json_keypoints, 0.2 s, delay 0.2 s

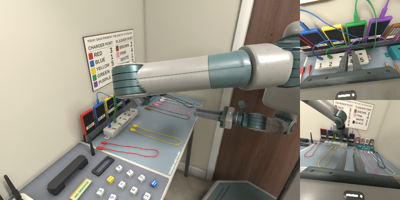R 372 133 113, 96 27 -10, 28 -96 1, 26. L 712 335 79, 69 25 -68, 34 -94 0, 15. Base. Camera 7 814 569, 64 -61 -46, -69 -72 -1
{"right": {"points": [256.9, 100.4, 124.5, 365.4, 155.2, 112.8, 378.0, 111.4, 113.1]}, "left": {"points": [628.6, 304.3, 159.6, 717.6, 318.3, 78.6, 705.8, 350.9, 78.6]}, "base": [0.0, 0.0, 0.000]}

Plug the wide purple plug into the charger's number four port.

{"right": {"points": [256.5, 100.4, 124.7, 365.0, 155.3, 112.9, 377.6, 111.5, 113.3]}, "left": {"points": [628.0, 304.5, 154.4, 714.6, 325.2, 73.3, 707.7, 344.4, 73.4]}, "base": [0.0, -0.1, 0.000]}
